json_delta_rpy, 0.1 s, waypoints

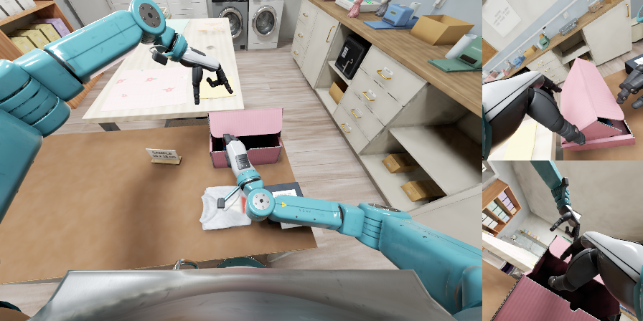R 479 48 965, 77 36 -53, 54 7 84, 27, tips 15 17 124, 15 75 125, 6 44 75. L 601 83 1072, -10 -13 -99, -40 91 -8, 70, tips 15 12 123, 15 -101 125, 6 -44 74. Base. Head 0 54. Camera 137 0 1365, 58 0 -81, 0 -100 0

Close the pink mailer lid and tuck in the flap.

{"right": {"position": {"x": -0.1, "y": 0.0, "z": -1.1}, "rotation": {"roll": 0.0, "pitch": -0.2, "yaw": -0.1}, "thumb": {"thumb_x": -0.1, "thumb_y": 0.3, "thumb_z": -0.2}, "index": {"index_x": -0.1, "index_y": -0.3, "index_z": -0.1}, "middle": {"middle_x": 0.0, "middle_y": 0.0, "middle_z": 0.1}}, "left": {"position": {"x": -1.4, "y": -11.3, "z": 2.3}, "rotation": {"roll": -0.8, "pitch": 0.7, "yaw": 1.2}, "grip": 0.73, "thumb": {"thumb_x": -0.1, "thumb_y": -0.8, "thumb_z": 0.4}, "index": {"index_x": -0.1, "index_y": -4.2, "index_z": -1.7}, "middle": {"middle_x": -0.1, "middle_y": -0.4, "middle_z": 0.3}}, "base": {"forward": -0.5, "left": 0.7, "turn_left": 0.0}, "head": {"pan": -0.2, "tilt": -0.2}}
